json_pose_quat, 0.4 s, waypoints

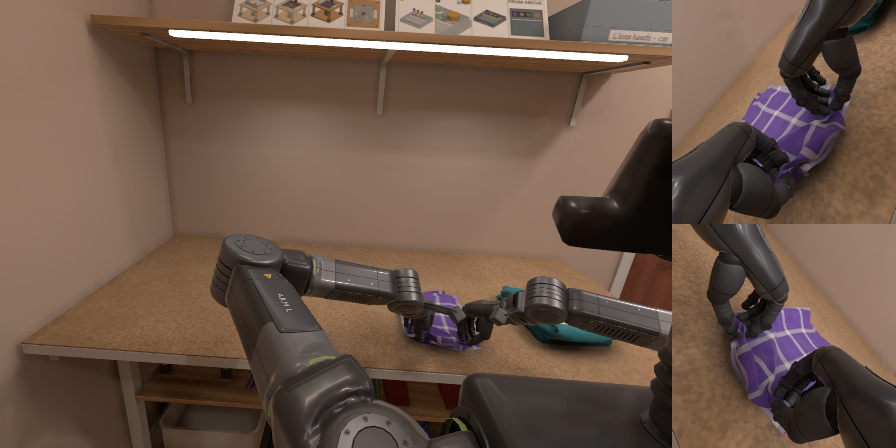R 555 -58 15, 11 6 -99, 85 51 13, 0, tips 17 43 121, 21 59 124, 4 59 124, -12 58 122, -27 59 109. L 554 58 14, 12 -7 -99, -86 50 -14, 0, tips 16 -44 121, 21 -59 124, 4 -58 124, -13 -57 122, -28 -59 109. Base. Camera -128 255 510, 95 3 -31, 5 -100 6
{"right": {"position": [0.555, -0.058, 0.015], "rotation": [0.034, 0.490, 0.869, 0.056], "gripper": 0.000, "thumb": [0.017, 0.043, 0.121], "index": [0.021, 0.059, 0.124], "middle": [0.004, 0.059, 0.124], "ring": [-0.012, 0.058, 0.122], "little": [-0.027, 0.059, 0.109]}, "left": {"position": [0.554, 0.058, 0.014], "rotation": [0.034, -0.498, 0.864, -0.060], "gripper": 0.000, "thumb": [0.016, -0.044, 0.121], "index": [0.021, -0.059, 0.124], "middle": [0.004, -0.058, 0.124], "ring": [-0.013, -0.057, 0.122], "little": [-0.028, -0.059, 0.109]}, "base": [0.000, 0.000, 0.000]}

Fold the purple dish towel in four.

{"right": {"position": [0.556, -0.056, 0.013], "rotation": [0.034, 0.490, 0.869, 0.058], "thumb": [0.017, 0.054, 0.116], "index": [0.021, 0.049, 0.121], "middle": [0.004, 0.056, 0.123], "ring": [-0.012, 0.055, 0.122], "little": [-0.027, 0.057, 0.109]}, "left": {"position": [0.556, 0.058, 0.012], "rotation": [0.034, -0.497, 0.865, -0.059], "thumb": [0.018, -0.055, 0.116], "index": [0.020, -0.050, 0.121], "middle": [0.004, -0.055, 0.123], "ring": [-0.013, -0.056, 0.122], "little": [-0.028, -0.058, 0.109]}}
